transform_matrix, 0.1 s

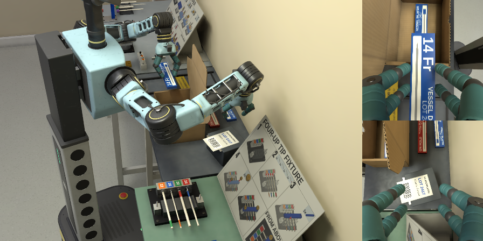R 390 -408 232, 12 41 -91, 96 -28 0, 51, tips 19 -34 131, 19 33 131, -19 33 131, -19 -33 131. L 346 12 154, -10 -41 -91, -97 24 0, 35, tips 19 26 131, 19 -25 131, -19 -27 131, -19 27 131. Base. Camera -372 -1389 1157, 38 68 -62, 88 -48 2
right matrix: 0.249 0.961 0.117 0.390 0.871 -0.275 0.406 -0.408 0.423 0.001 -0.906 0.232; gripper: 0.051; thumb: 0.019 -0.034 0.131; index: 0.019 0.033 0.131; middle: -0.019 0.033 0.131; ring: -0.019 -0.033 0.131
left matrix: -0.221 -0.970 -0.099 0.346 -0.881 0.242 -0.407 0.012 0.419 -0.003 -0.908 0.154; gripper: 0.035; thumb: 0.019 0.026 0.131; index: 0.019 -0.025 0.131; middle: -0.019 -0.027 0.131; ring: -0.019 0.027 0.131
base: 0.000 0.000 0.000

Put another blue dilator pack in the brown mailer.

right matrix: 0.248 0.961 0.119 0.390 0.871 -0.275 0.407 -0.408 0.424 0.003 -0.906 0.231; thumb: 0.019 -0.033 0.131; index: 0.019 0.034 0.131; middle: -0.019 0.034 0.131; ring: -0.019 -0.034 0.131
left matrix: -0.225 -0.969 -0.106 0.327 -0.877 0.249 -0.411 -0.053 0.425 0.001 -0.905 0.157; index: 0.019 -0.026 0.131; middle: -0.019 -0.017 0.129; ring: -0.019 0.017 0.129
